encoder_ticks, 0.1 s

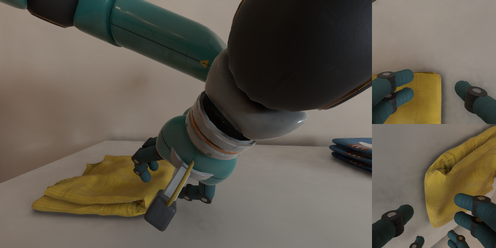R joints 121 40 -103 136 27 -70 66, 414 64 846, 58 45 -68, 2 83 56, 45, tips 0 -32 146, 12 31 146, -12 31 147. L joints 123 29 -99 97 -112 100 -4, 540 59 848, 49 49 -72, 0 -83 -56, 46, tips 0 32 145, 12 -31 146, -12 -31 146. Torso joints 391. Base. Head 6 9. Camera 189 9 975, 98 10 -15, 10 -100 0
3421,2499,874,3595,2352,1252,2797,45,0,-32,146,12,31,146,-12,31,147,3442,2377,921,3155,772,3183,2007,46,0,32,145,12,-31,146,-12,-31,146,391,0,0,2048,2112,2145

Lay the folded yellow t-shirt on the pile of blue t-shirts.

3407,2501,866,3594,2334,1252,2798,45,0,-32,146,12,31,146,-12,31,147,3435,2361,919,3140,767,3179,2009,46,0,32,145,12,-31,146,-12,-31,146,391,0,0,2048,2112,2145
